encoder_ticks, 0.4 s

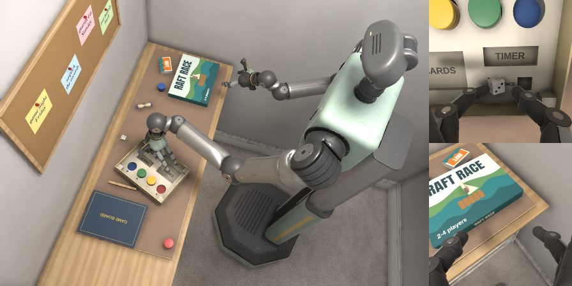R joints -4 30 -40 118 50 -64 103, 511 -242 126, 68 -19 -71, -26 -97 0, 90, tips 0 -55 145, 23 101 131, 0 53 147, -23 101 131. L joints 28 3 -13 65 43 -95 135, 607 260 56, 0 9 -100, 98 -20 -2, 28, tips 0 24 145, 23 -103 129, 0 -22 147, -23 -102 129. Torso joints 934. Base. Camera 231 748 1408, 12 -44 -89, -85 -51 14
2002,2387,1595,3386,2618,1325,3220,90,0,-55,145,23,101,131,0,53,147,-23,101,131,2370,2077,1905,2791,2540,970,3586,28,0,24,145,23,-103,129,0,-22,147,-23,-102,129,934,0,0,2048

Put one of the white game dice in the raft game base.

2002,2388,1595,3386,2618,1325,3220,90,0,-55,145,23,103,129,0,53,147,-23,103,129,2401,2071,1907,2758,2534,970,3588,28,0,24,145,23,-103,129,0,-22,147,-23,-102,129,934,0,0,2048
